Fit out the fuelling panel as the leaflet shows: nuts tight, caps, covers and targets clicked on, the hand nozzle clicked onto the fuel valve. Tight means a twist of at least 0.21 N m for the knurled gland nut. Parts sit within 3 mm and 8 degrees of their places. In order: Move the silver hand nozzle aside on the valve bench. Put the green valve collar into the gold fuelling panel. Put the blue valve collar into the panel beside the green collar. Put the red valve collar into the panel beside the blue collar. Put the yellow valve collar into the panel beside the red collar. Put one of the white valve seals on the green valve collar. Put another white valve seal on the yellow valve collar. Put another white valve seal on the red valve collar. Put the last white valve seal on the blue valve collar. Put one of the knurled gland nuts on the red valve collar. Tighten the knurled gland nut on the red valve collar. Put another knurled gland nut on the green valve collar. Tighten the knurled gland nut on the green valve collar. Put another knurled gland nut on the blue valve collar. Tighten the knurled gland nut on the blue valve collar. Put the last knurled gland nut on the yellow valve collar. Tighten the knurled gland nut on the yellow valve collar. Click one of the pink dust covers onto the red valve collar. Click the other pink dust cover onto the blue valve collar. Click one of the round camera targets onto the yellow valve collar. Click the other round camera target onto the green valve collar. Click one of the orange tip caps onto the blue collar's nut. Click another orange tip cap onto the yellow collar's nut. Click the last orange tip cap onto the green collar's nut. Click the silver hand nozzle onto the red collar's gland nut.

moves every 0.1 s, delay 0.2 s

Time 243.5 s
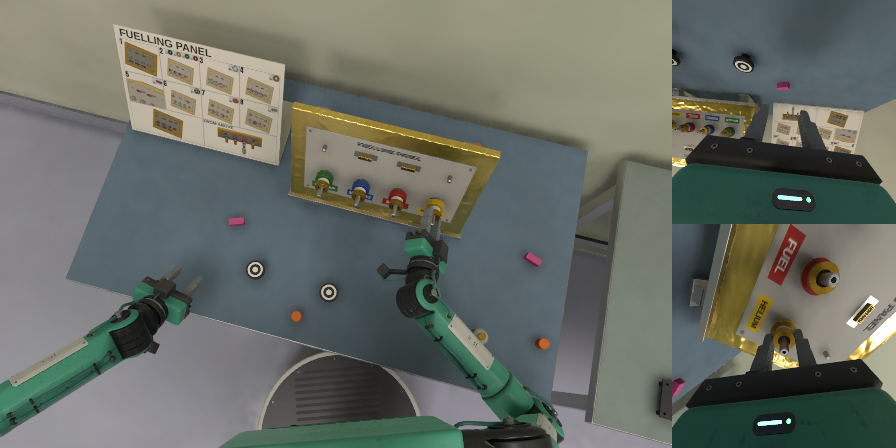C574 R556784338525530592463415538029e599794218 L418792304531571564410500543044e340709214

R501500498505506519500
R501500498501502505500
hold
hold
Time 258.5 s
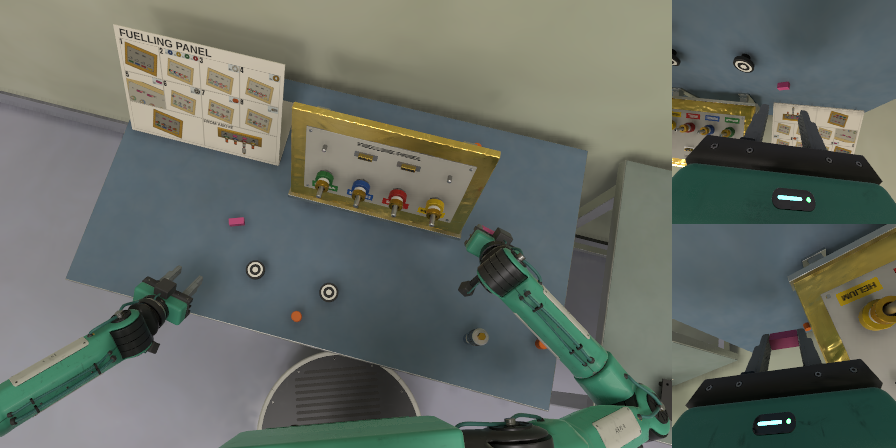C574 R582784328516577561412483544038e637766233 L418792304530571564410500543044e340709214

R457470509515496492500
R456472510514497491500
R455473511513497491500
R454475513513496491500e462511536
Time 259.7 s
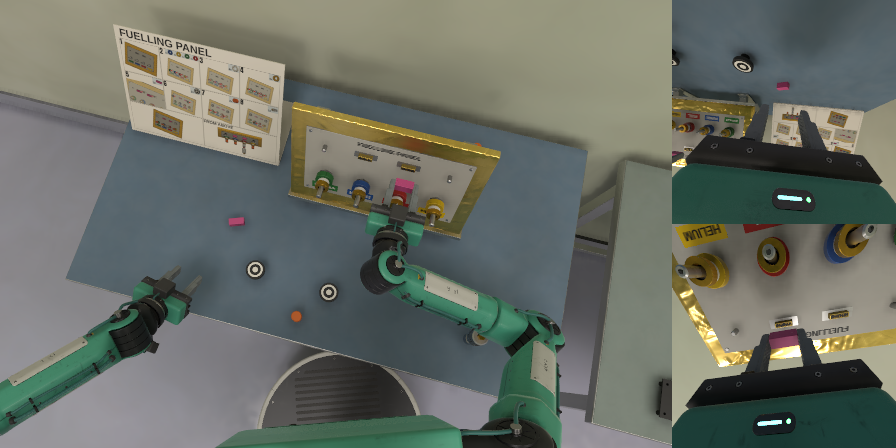C574 R537759349525531592404499526038e604777266 L418792304531571564410500543044e340709214

hold
R501501500
R502503505500500501500
R503505510
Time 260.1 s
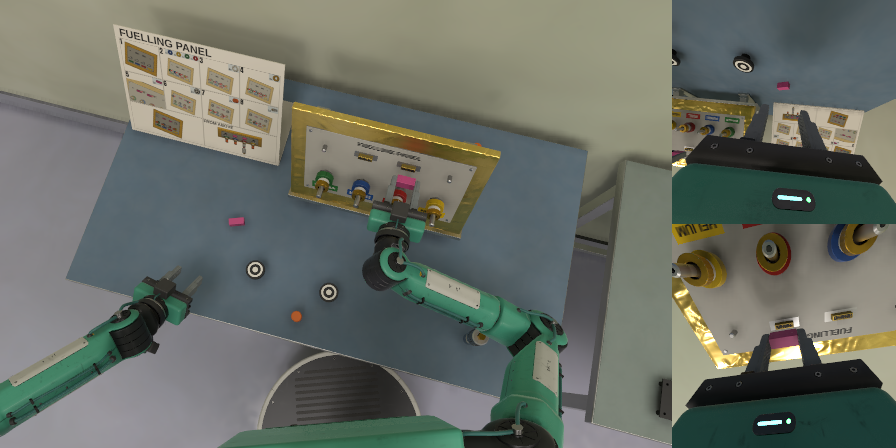C574 R537759349525530592404499526038e604777266 L418792304531571564410500543044e340708214

R504504511
R504503509
R504502507
R503502506
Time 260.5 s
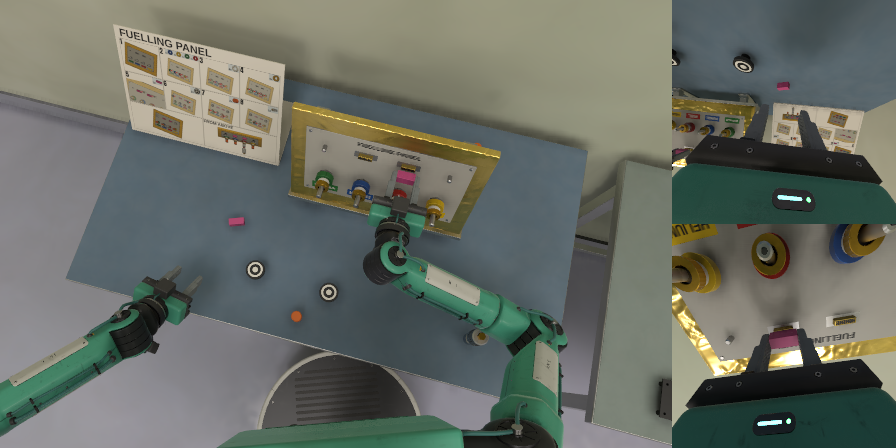C574 R538761353525530592404498526038e604777266 L418792304531571564410500543044e340708214

R502501504
hold
hold
hold
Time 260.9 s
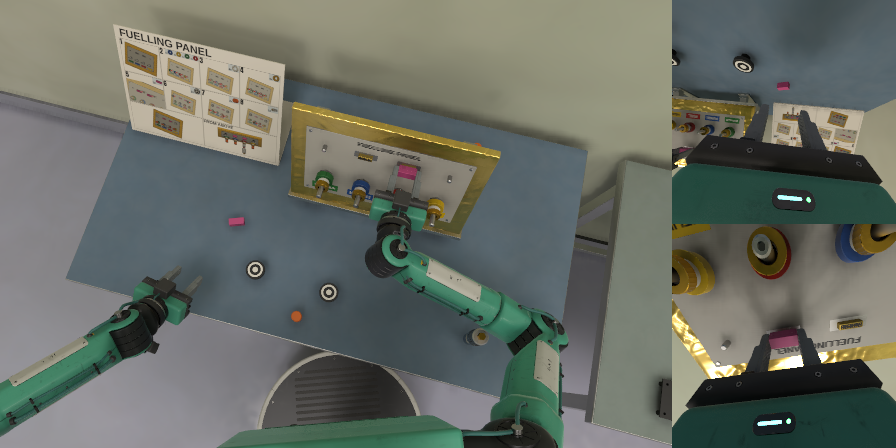C574 R539762356525530592404498526038e605777266 L418792304531571564410500543044e340708214

R501500501
R502502504
R503503508
R504504510500500501500
R504504510
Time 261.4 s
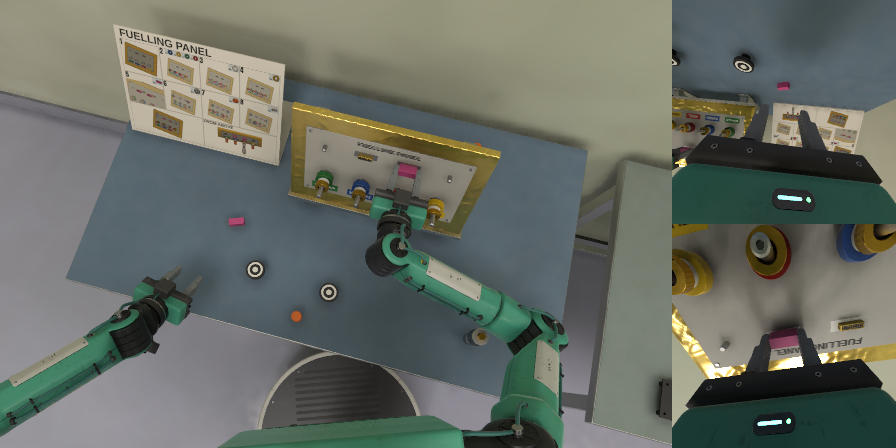C574 R539763357525530592404498526038e604776267 L418792304531571564410500543044e340708214

hold
hold
R502502505e502498503
R501501501
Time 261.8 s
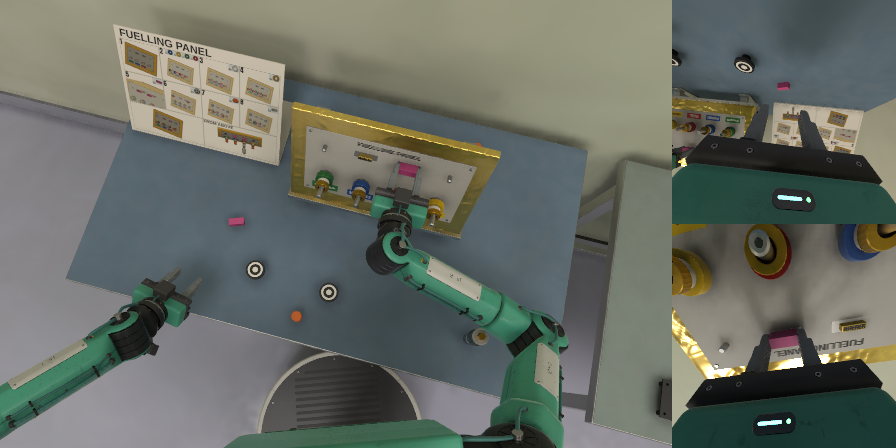C574 R540763357525530592404498527038e604776267 L418792303531571564410500543044e340709214

R500500498
R500499496
hold
hold
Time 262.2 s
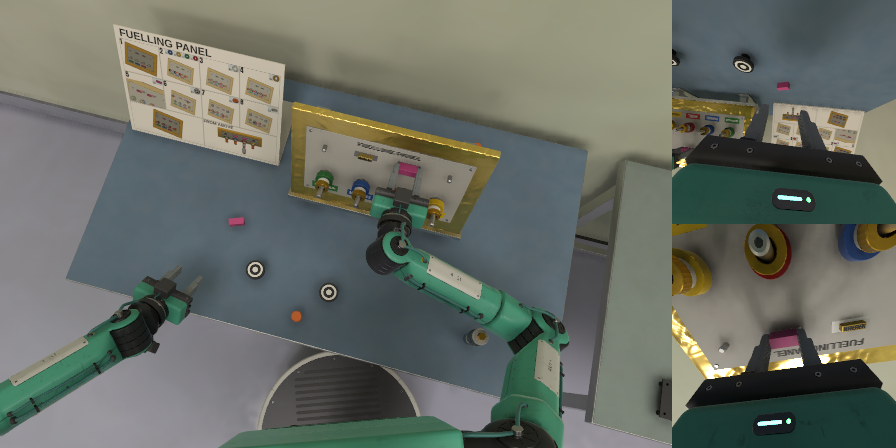C574 R540763357525530592404498527038e605776267 L418792304531571563410500543044e340709214

R499499496500500500513
hold
R500499497
hold
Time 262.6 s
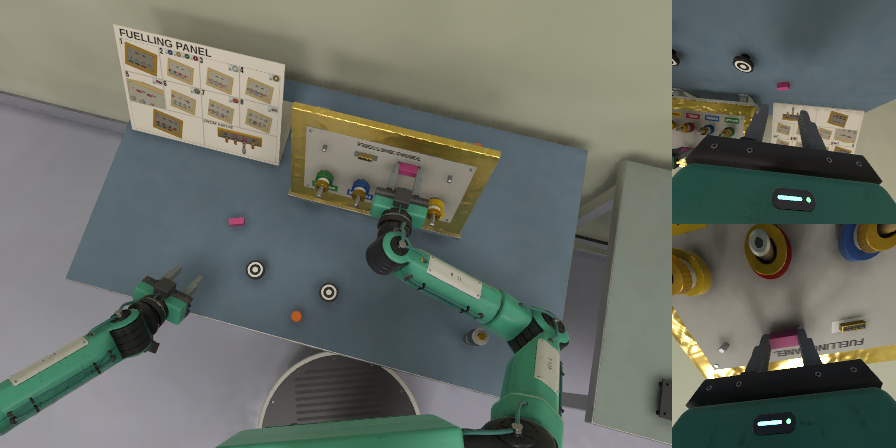C574 R539763357525530592404498526051e605776267 L418792304531571564410500543044e340708214

R501499498 L502500500499499500500
R498496486 L503502504495498500500
R498493474498499501500 L505504509491496500500
R510499468492498501500e513499490 L509508517487493500500e505507538
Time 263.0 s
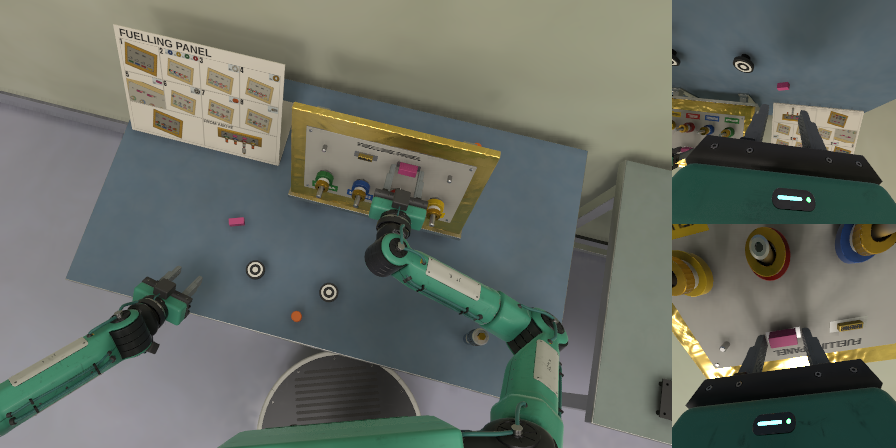C574 R539762356525530592404498527051e604777266 L418792304530572563409501542044e340709215

R526509469486497500500 L513511524485492501505
R538518474483496500500 L515512528484491502500
R545521479482496501500 L516512528483491502509
R547522480483496501500e548477474 L515511528483490502500
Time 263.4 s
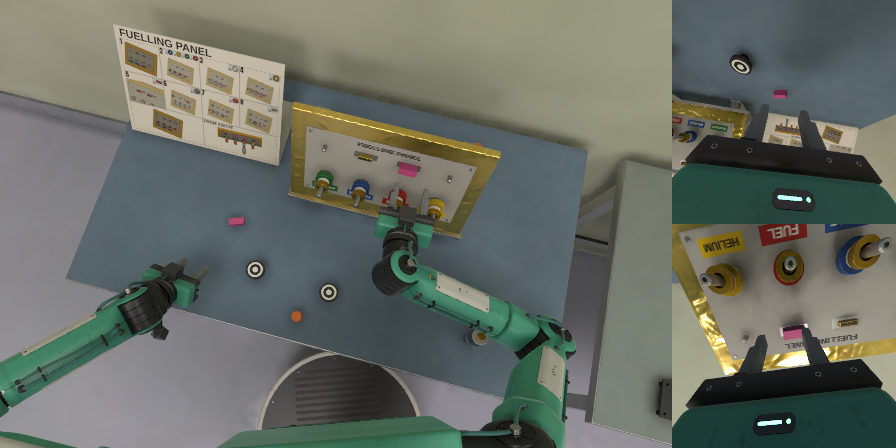C574 R544764343521543588403501523051e615775259 L422796313524583550406507533049e344713234

R546522480483495501500 L514511528484490502503
R546522479483495501500 L514512528485490503500
R545521479483495501500 L514512528485490504500
R545521480484495501500 L514512528485489505500
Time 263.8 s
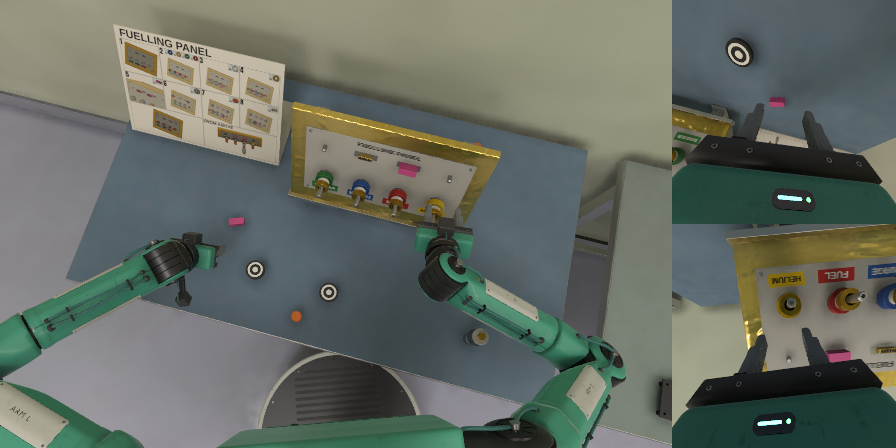C574 R564774335514564575401504515051e635764246 L428802325515594531402510516057e353716256

R546521480484495502500 L513512529485489505500e537504548
R546522479484494502500 L513515528486489505500
R546521478484494502500 L511520524488490505500
R545520478484494502500 L507525513492494504500
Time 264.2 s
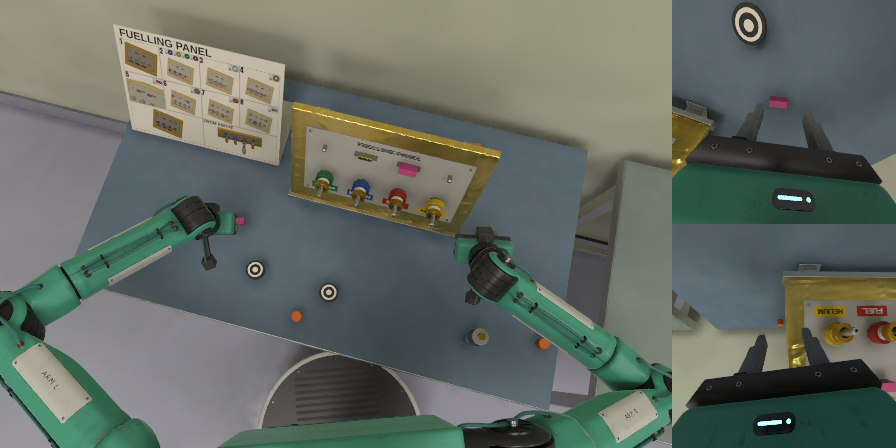C574 R583783326507581559400505506051e653743234 L434808338505599510400505499057e369719276

R542518479485494503500 L501524504496497502500
R530512483487495503500 L498514499
R518507489491497502500 L498505498
R508503494495498501500 L499500499
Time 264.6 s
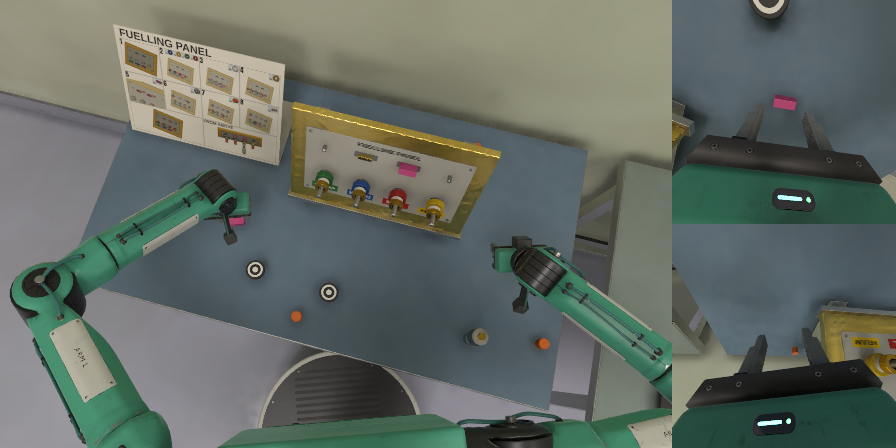C574 R602792318499592540400501495051e662717228 L437818343500600499401499490057e377724282

hold
hold
hold
hold
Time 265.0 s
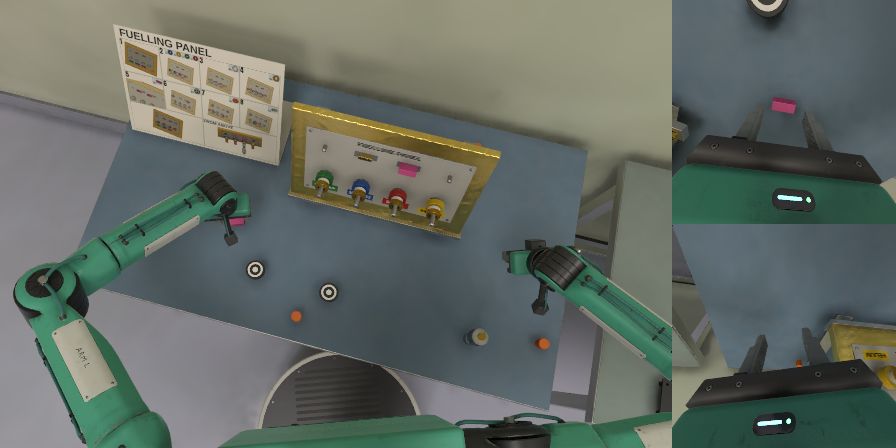C574 R605794316497594534400499493051e662715228 L437818343500600500401500490057e377725282

hold
L499499499
R498499498500500499500 L498499499
hold
hold
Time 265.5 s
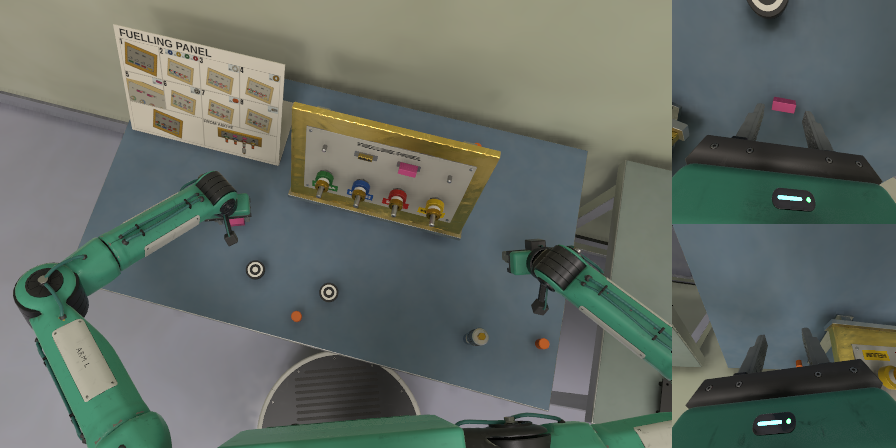C574 R604794316497594534400500493051e662715228 L436818343500600500401500490057e377724282

hold
L500506500
L500514502500501500500
L499519501
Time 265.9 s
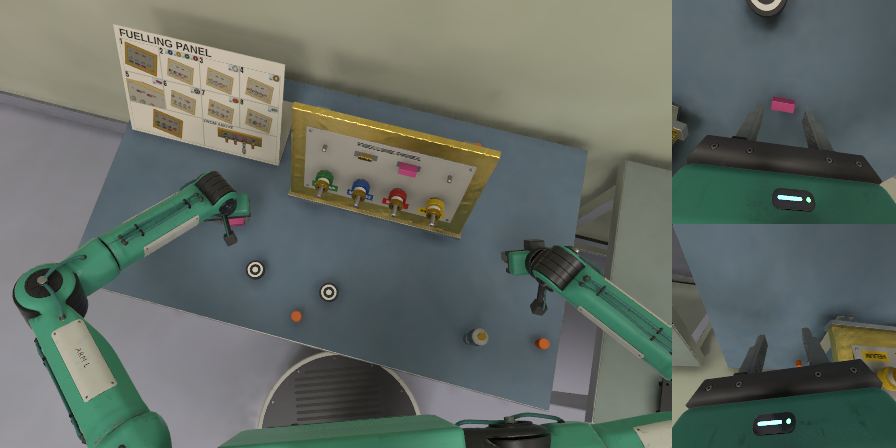C574 R604794316498594534400500493051e662716228 L436819343500600500401500490057e377725282

L499519500
L499515499
L500510499e505503502
L499505499
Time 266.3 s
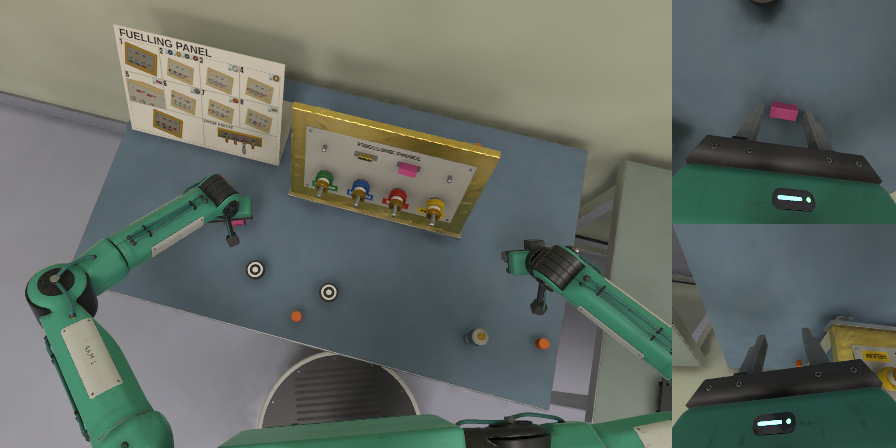C574 R604794316498594533400500493051e662716228 L436827344500600500400500491057e380729282

hold
hold
L499499499500500500460
L499499499500500500460
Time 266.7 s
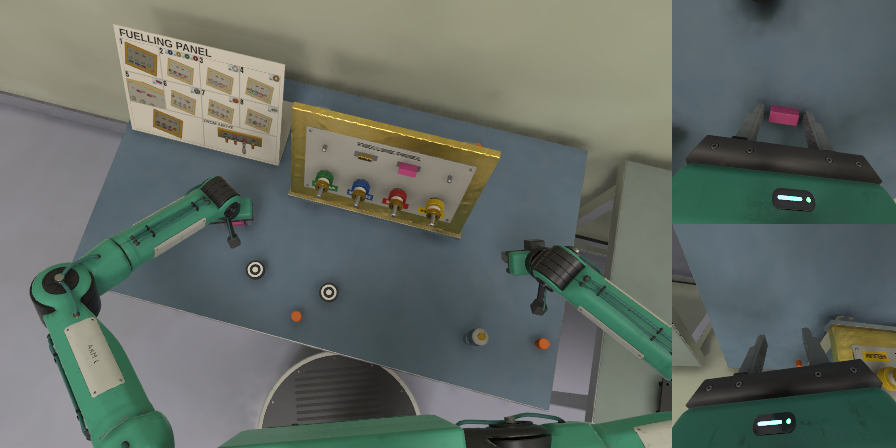C574 R604794316498594534400500493051e662716228 L436829344500600500400500491057e380729283

L500499499501500500460
L500499499501500500490
L499499499500500500490
L499499499500500499490
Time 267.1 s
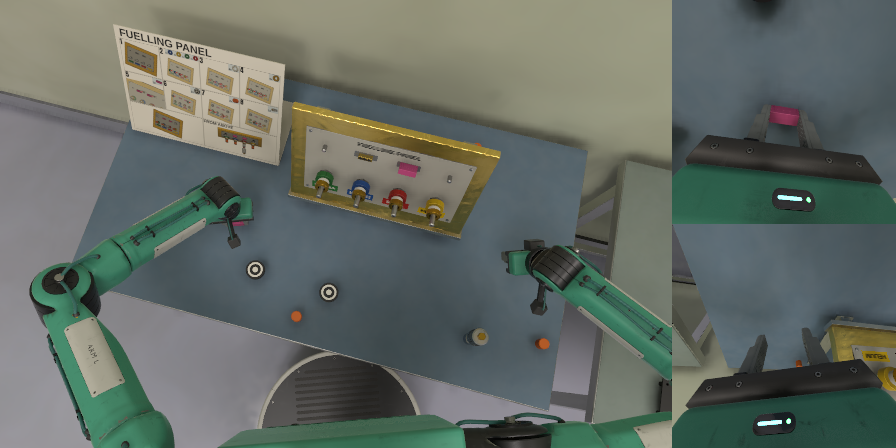C574 R604794316498594533400500493051e662716228 L436829344499600500400499491038e380729283

hold
L499499498500500500500
hold
hold
hold
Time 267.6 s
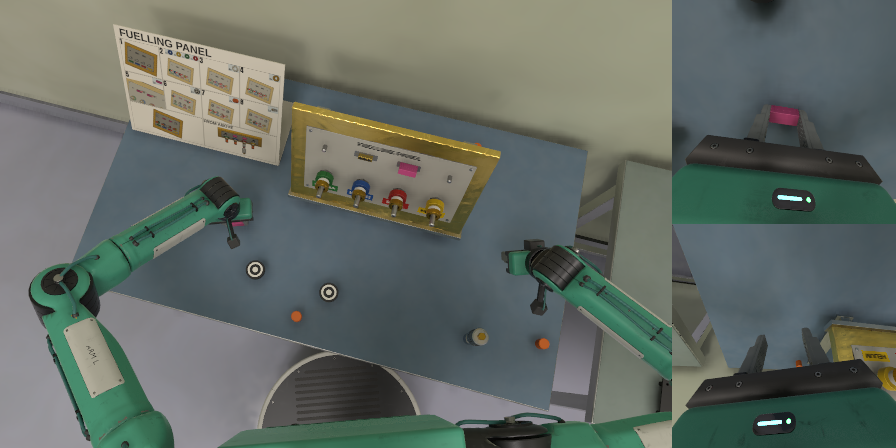C574 R604794316498594534400500493051e662716228 L436828344500600500400500491038e380729282

L500485500501500499500
L502470500504501499500
L512462500509503499500
L525462499514505498500
L534464499517505498500e495487500
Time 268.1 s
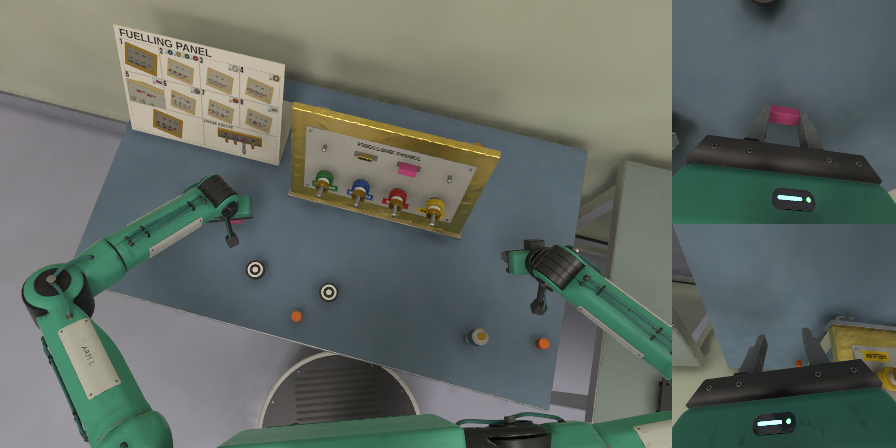C574 R604794316498594533400500493051e662716228 L437821344501600504400501492038e376725281

L538467500518505498500e499488503
L538468501518506498500
L536466502518506498500
L535463502518505498500
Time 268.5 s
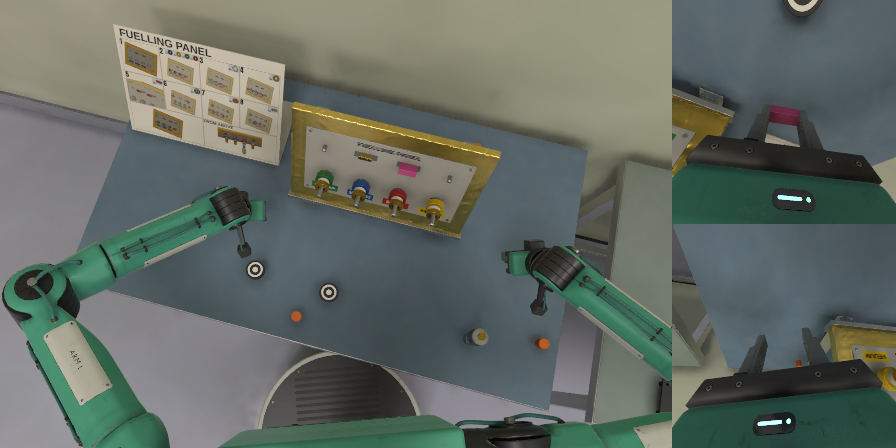C574 R604794316498594534400500493051e662716228 L452806344505596529400505501038e375720281

L534461503518505498500
L533459504518506498500e508495508
L532459504518505498500e509495509
L534461503518504498500e514499511
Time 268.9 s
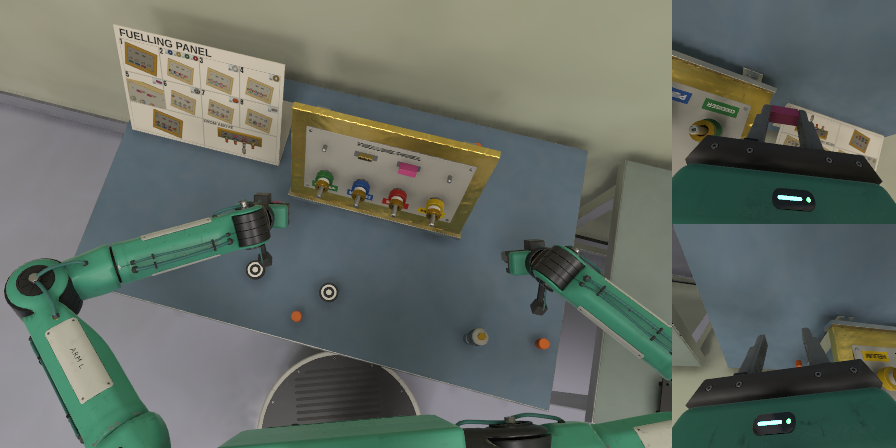C574 R604794316498594534400500493051e662716228 L467790346511585552401506510038e378719284

L537464502518504498500e517504512
L541467501519504498500e524507515
L544471499519504498500e527510516
L547474498519504498500e533512517
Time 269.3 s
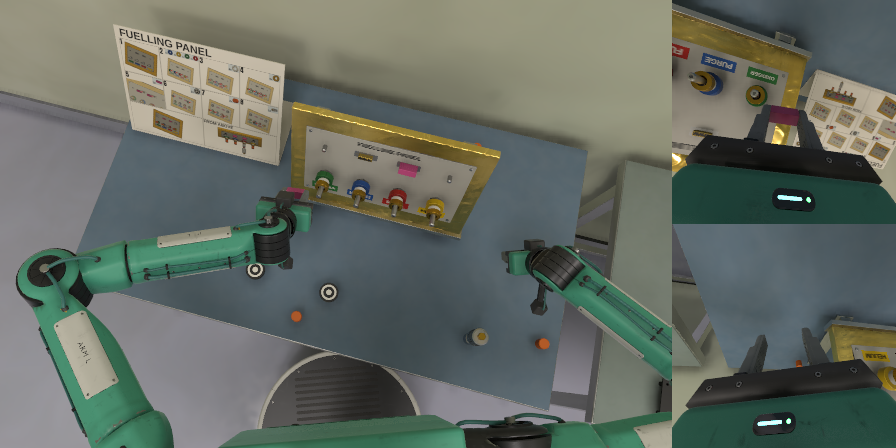C574 R604794316498594534400500493051e662716228 L483773348517567572402506518038e385719289

L548476498519503498500e537514517
L548480502519503497500e541514516
R499499499 L545486507517502498500e540513514
L530494515512502499500e529509509
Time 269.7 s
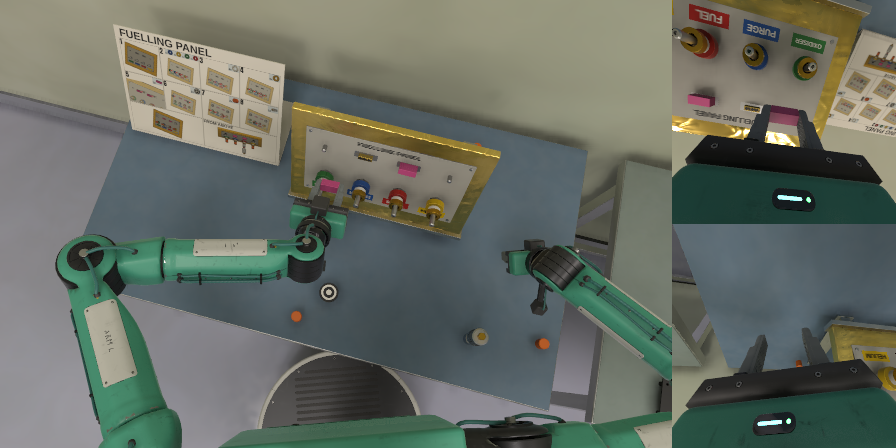C574 R604794316498594533400500493051e662716228 L504763347523545586403503524038e401725296

L514502518506501499500e515505504
L502503513
L498501504501500500500
L498499499
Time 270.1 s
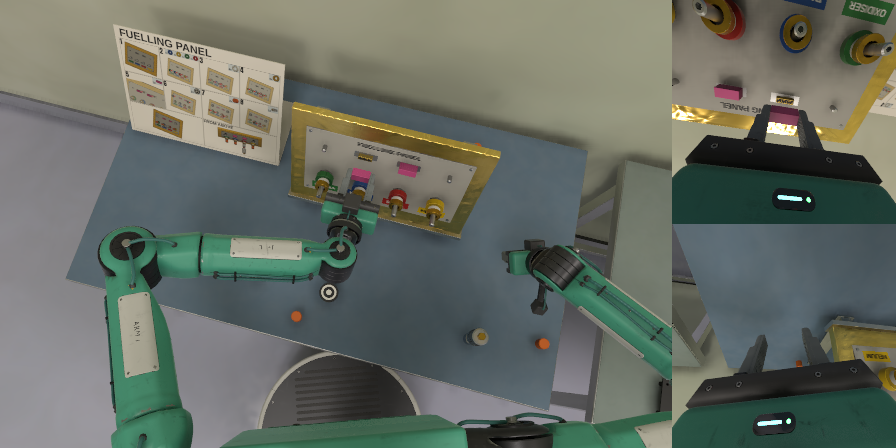C574 R604794316498594533400500493051e662716228 L515761354525531592404501527038e409727299

hold
hold
hold
L501502506
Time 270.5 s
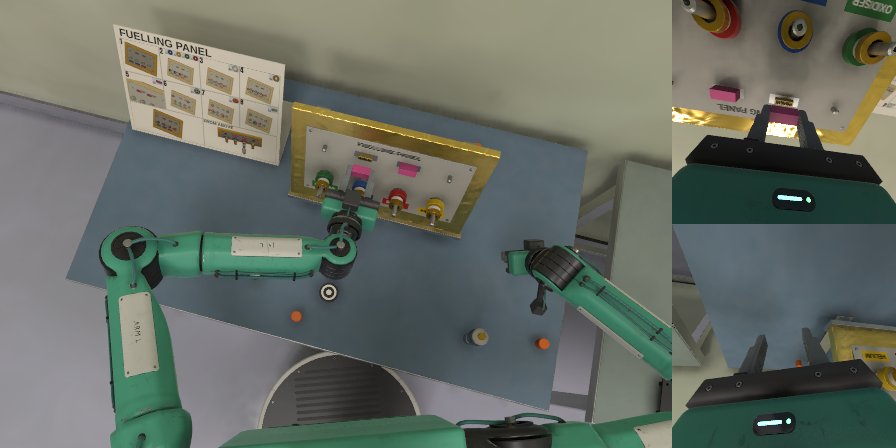C574 R604794316498594534400500493051e662716228 L515761354525530592404500527038e409727299

L503505511
L503504511
L501502509
L501501507
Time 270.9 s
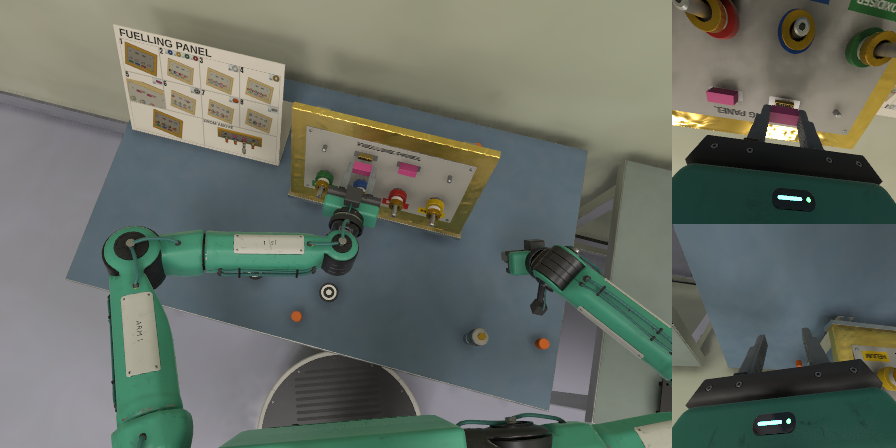C574 R604794316498594534400500493051e662716228 L516763358525531592404500527038e411728299

L501501506
L500500503
L500500501e502497502
hold
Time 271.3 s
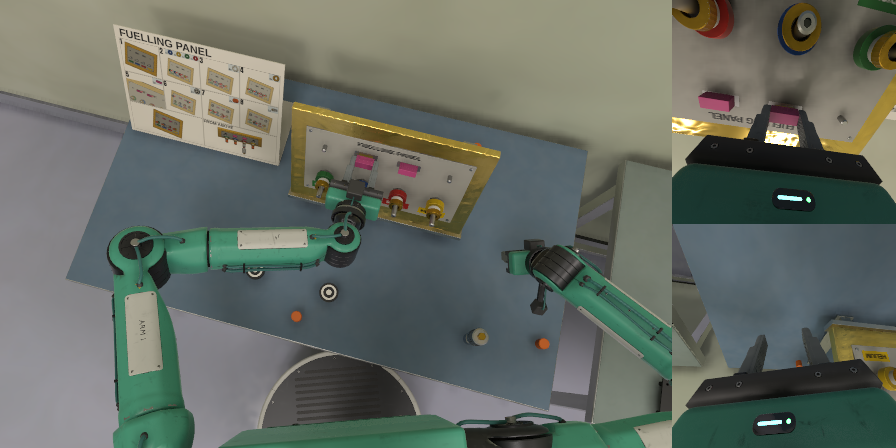C574 R604794316498594534400500493051e662716228 L517764361525531592404500526038e412729299

hold
hold
hold
hold
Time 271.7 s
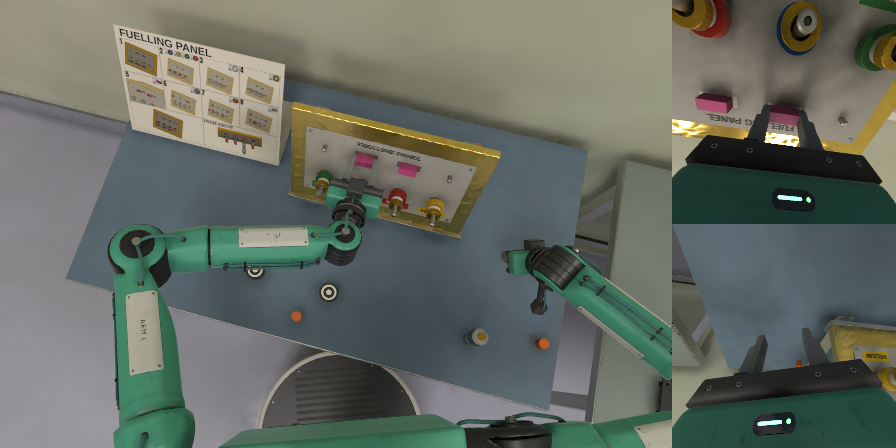C574 R604794316498594534400500493051e662716228 L517764362525531592404500526038e412728300

L500499498
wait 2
L501500500
L501501503
L502502507500501500500
L503502509
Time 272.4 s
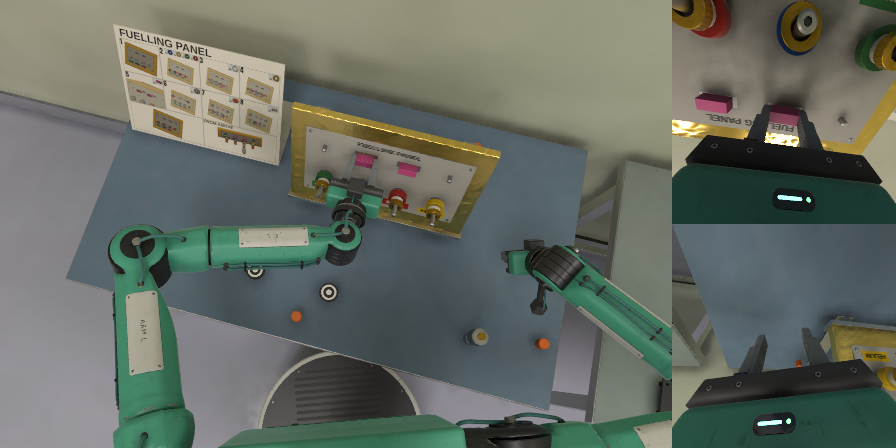C574 R604794316498594534400500493051e662716228 L517765362525530592404500526038e413728300

L503502508
hold
hold
L501501503
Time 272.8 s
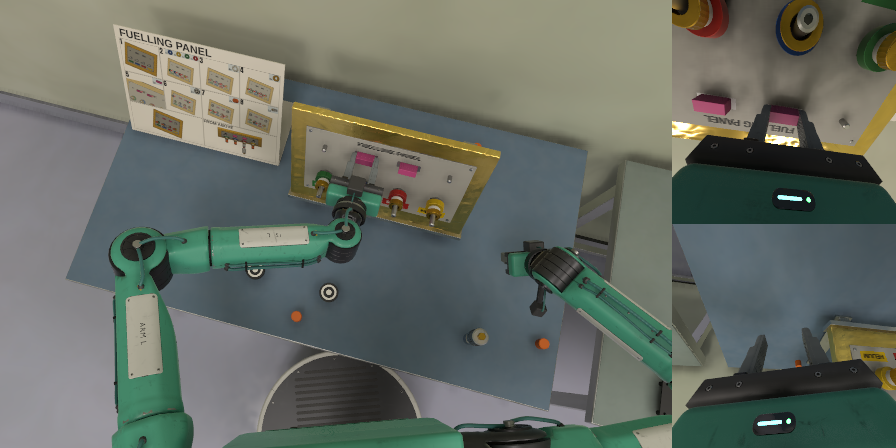C574 R604793315498594534400500493051e662716228 L517765363525531592404500526038e413728300

L500500500
L500499497
L500498495
L500498495
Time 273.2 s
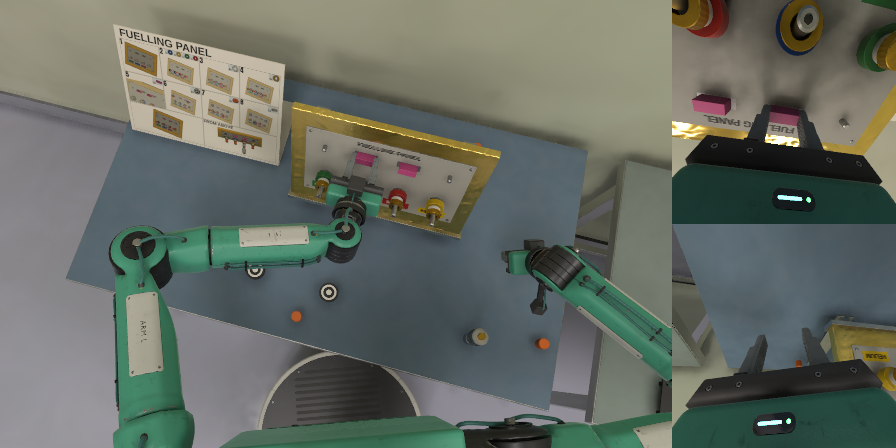C574 R604794316498594533400500493051e662717228 L517765363525531592404500526038e413729300

hold
L500498495
hold
L500498495500501500513
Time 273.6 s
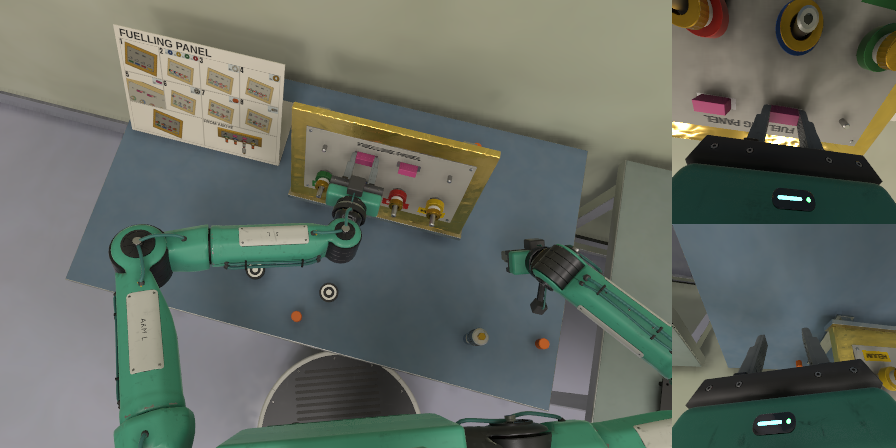C574 R604794316498594533400500493051e662716228 L517765363525531592404500526038e412729300

hold
hold
hold
L498499498e501497501
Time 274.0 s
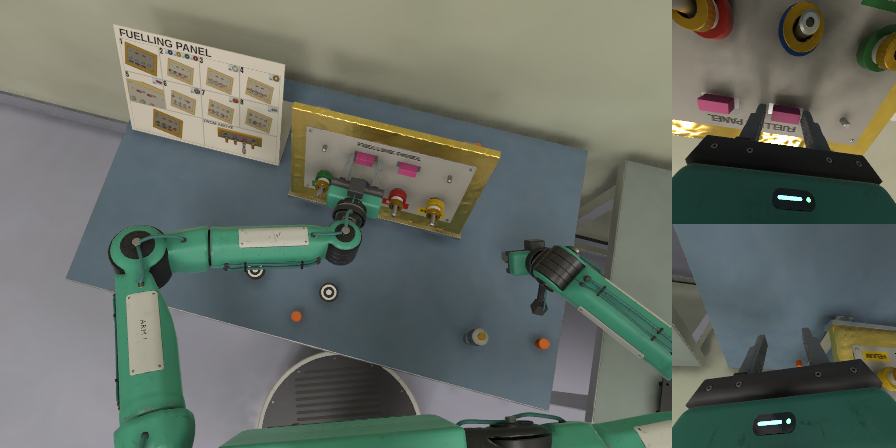C574 R604794316498594534400500493051e662716228 L518764361526531592404500527051e412729299

L495495486499500500500e496495500
L492493473497500501500e491494499
L489500465491499502500e490496498
L488509463486499503504e491497498
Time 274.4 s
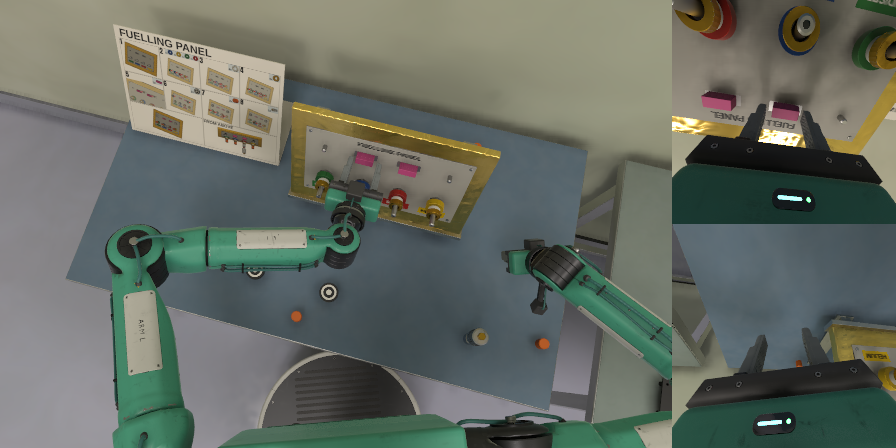C574 R604794316498594533400500493051e662716228 L516763356526533591404500527051e410727299

L489518465483500504500e493498498
L490523470482500505505e494500498
L490525472482500505500e497501498
L490526471482500505504e497500499
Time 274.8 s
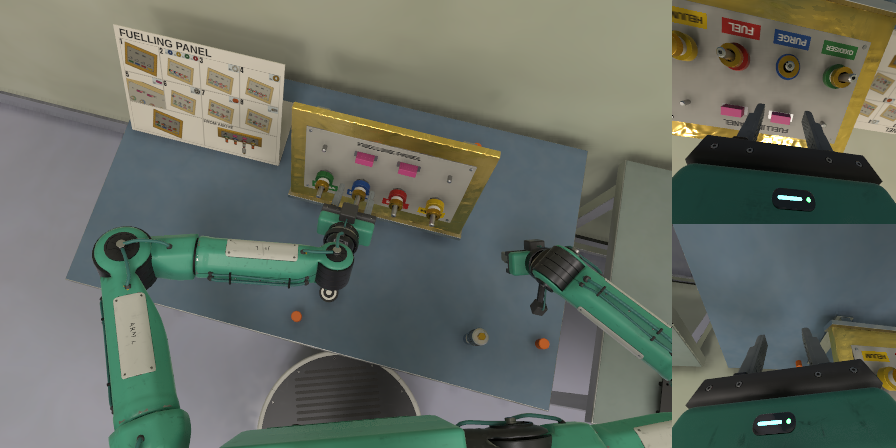C574 R604794316498594534400500493051e662716228 L512770342523554581404501527059e406726298

L490525469482500505500
L490524469482499505503
L490524470482499505500
L489525470482500505500
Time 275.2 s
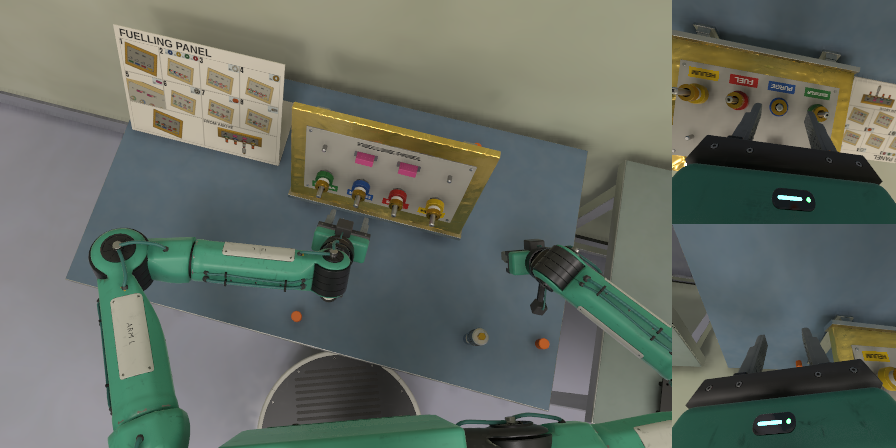C574 R604794316498594534400500493051e662716228 L508781330518575564404501526066e405727297

L489524469482500504500e498503498
L489524468482500504500
L490523468482500505500
L490523468482500505500
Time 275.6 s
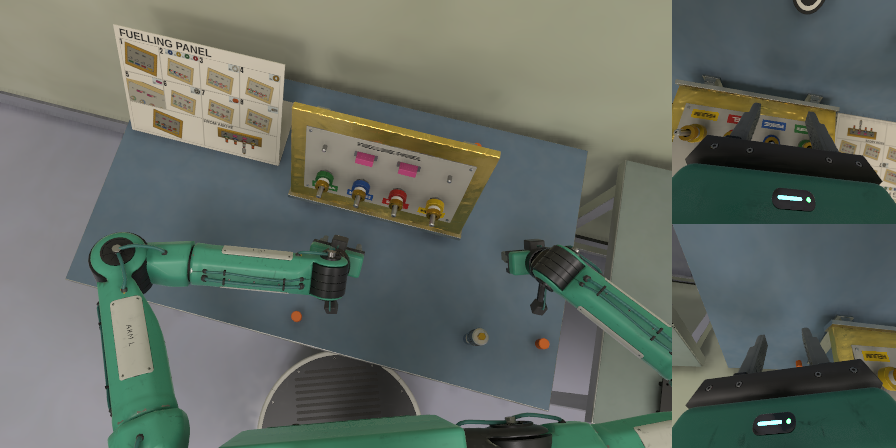C574 R604794316498594533400500493051e662716228 L503791317512590542403501526066e404730296

L490523469482500505500
L489524469483500505500
L489527470483500505500
L490530473484500504500e502514495
